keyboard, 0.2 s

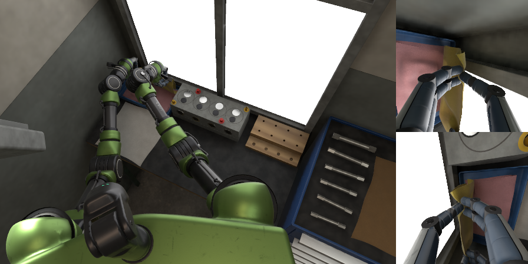R -231 1118 816, 17 92 34, -41 38 -83, 0, tips 0 -5 146, 12 6 148, -12 8 147. L -371 1118 886, 13 78 62, 35 -62 70, 0, tips 0 4 142, 12 -8 144, -12 -7 144. Base. Camera 1247, -6 90 44, 100 7 0

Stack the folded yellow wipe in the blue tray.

R> a3 f8 s8 L> a4 f8 s8 e1
